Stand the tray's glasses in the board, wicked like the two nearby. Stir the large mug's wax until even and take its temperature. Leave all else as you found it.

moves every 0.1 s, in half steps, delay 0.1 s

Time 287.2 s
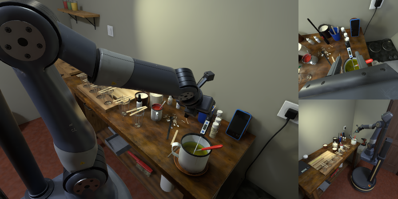C532 R553592378551572547576488436045e451515323

hold
hold
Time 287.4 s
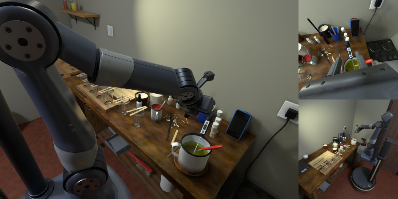C532 R553592378551572547576488436045e451515323

done
